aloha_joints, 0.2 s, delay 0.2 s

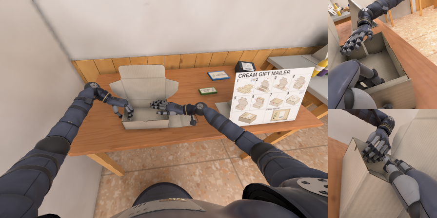R joints 29 34 -44 85 109 -42 -62, 525 -53 794, 6 57 -82, 40 74 54, 29, tips 55 104 74, 26 143 97, 4 154 102, -18 144 97, -39 124 84. L joints 49 24 -35 56 94 -100 -66, 525 157 826, -38 -19 -90, 1 98 -20, 17, tips 15 -30 123, 21 -61 124, 4 -63 124, -13 -63 122, -28 -64 109. Torso joints 663. Base. Head -7 51. Camera 121 -8 1369, 63 -8 -77, -12 -99 0
[0.852, 0.416, -0.616, 0.981, 1.638, -1.746, -1.152, 0.18, 0.015, -0.030, 0.123, 0.021, -0.061, 0.124, 0.004, -0.063, 0.124, -0.013, -0.063, 0.122, -0.028, -0.064, 0.109, 0.508, 0.598, -0.777, 1.487, 1.900, -0.737, -1.082, 0.31, 0.055, 0.104, 0.074, 0.026, 0.143, 0.097, 0.004, 0.154, 0.102, -0.018, 0.144, 0.097, -0.039, 0.124, 0.084, 0.663, 0.000, 0.000, 0.000, -0.120, 0.888]

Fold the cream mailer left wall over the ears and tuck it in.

[0.867, 0.402, -0.622, 0.935, 1.636, -1.756, -1.167, 0.11, 0.016, -0.039, 0.121, 0.021, -0.059, 0.123, 0.004, -0.061, 0.124, -0.013, -0.061, 0.121, -0.028, -0.061, 0.109, 0.487, 0.568, -0.771, 1.423, 1.932, -0.763, -1.125, 0.31, 0.055, 0.104, 0.074, 0.026, 0.143, 0.097, 0.004, 0.153, 0.102, -0.018, 0.145, 0.097, -0.041, 0.118, 0.090, 0.662, 0.000, 0.000, 0.000, -0.119, 0.888]
